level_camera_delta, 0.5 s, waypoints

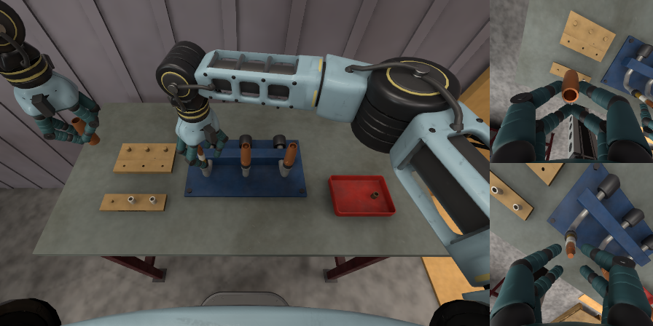R -94 449 319, 0 100 0, 73 0 68, 26, tips 18 -21 131, 19 21 131, -19 21 131, -19 -21 131. L -334 370 316, 0 100 0, 92 0 38, 16, tips 19 15 130, 19 -17 130, -19 -4 127, -19 5 127. Base. Head 0 57. Camera 633, 0 84 55, 100 0 0

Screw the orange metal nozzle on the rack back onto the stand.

R505499520500365501499i500499500m500501501r500500500 L500500500500500500485t500471483i500544468m500530475r500470476 B500500500
